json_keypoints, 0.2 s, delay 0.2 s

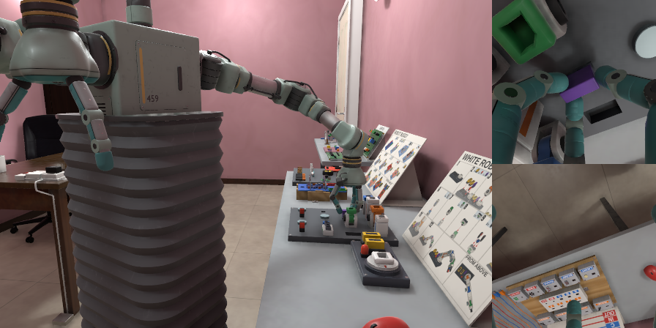R 329 -380 349, 0 0 -100, 49 87 0, 142, tips 0 -82 147, 71 41 147, -71 41 147. L 435 479 49, 0 0 -100, -91 -42 0, 24, tips 0 31 147, 13 -7 146, -13 -7 147. Base. Camera 763 -602 413, -56 81 -18, 82 57 -2
{"right": {"points": [329.5, -379.8, 469.3, 289.4, -450.3, 349.3, 368.9, -309.0, 349.2], "thumb": [0.0, -81.8, 146.7], "index": [70.7, 40.8, 146.7], "middle": [-70.7, 40.8, 146.7]}, "left": {"points": [435.0, 478.5, 168.9, 414.9, 469.4, 48.9, 455.2, 488.3, 49.0], "thumb": [0.0, 30.6, 146.7], "index": [13.4, -7.1, 146.5], "middle": [-13.2, -7.0, 146.7]}, "base": [0.0, 0.0, 0.000]}

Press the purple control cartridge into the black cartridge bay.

{"right": {"points": [329.4, -380.1, 469.2, 289.3, -450.4, 349.2, 368.8, -309.2, 349.3]}, "left": {"points": [437.1, 475.1, 216.0, 423.6, 469.1, 95.9, 450.8, 481.9, 96.0], "thumb": [0.0, 30.0, 146.6], "index": [8.8, -6.3, 144.8], "middle": [-9.2, -7.0, 144.7]}, "base": [-0.1, 0.0, 0.000]}
